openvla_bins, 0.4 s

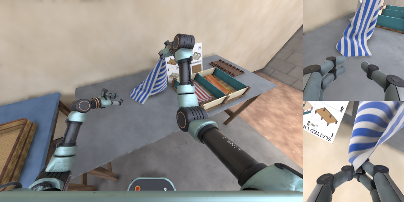R 72 -309 647, -27 -28 92, -72 69 -1, 0, tips 0 3 141, 12 3 147, -12 -5 143. L -216 -17 684, 54 -17 83, 78 47 -41, 29, tips 0 24 145, 12 -23 146, -12 -23 147. Base. Head 0 48. Camera 615, 0 -67 -74

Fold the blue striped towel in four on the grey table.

124 128 128 128 127 127 0 128 128 128 128 128 128 128 128 128 125 129 127 128 127 127 59 128 128 128 128 128 128 128 128 128 129 127 126 128 128
